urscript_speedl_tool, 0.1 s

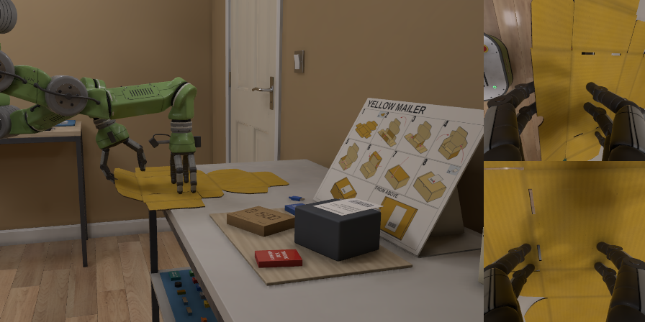R -165 327 1395, 1 100 1, -27 0 96, 101, tips 19 -59 146, 18 58 146, -18 58 147, -18 -59 146. L -334 306 1461, 36 93 10, 89 -38 25, 70, tips 18 41 147, 18 -45 147, -18 -45 146, -18 41 147. Base. Camera 1123, 0 18 98, 100 0 0

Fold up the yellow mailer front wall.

speedl(in_tool([0.000, 0.000, 0.000, 0.00, 0.00, 0.00]), a=5) # right
rq_move(55) # right
set_thumb([0.000, 0.000, 0.000]) # right
set_index([0.000, 0.000, 0.000]) # right
set_middle([0.000, 0.000, 0.000]) # right
set_ring([0.000, 0.000, 0.000]) # right
speedl(in_tool([-0.001, 0.100, -0.034, 0.00, 0.00, 0.00]), a=5) # left
rq_move(144) # left
set_thumb([0.000, 0.000, 0.000]) # left
set_index([0.000, 0.009, -0.008]) # left
set_middle([0.000, 0.016, -0.003]) # left
set_ring([0.000, 0.000, 0.000]) # left
set_base([0.000, 0.000, 0.00])
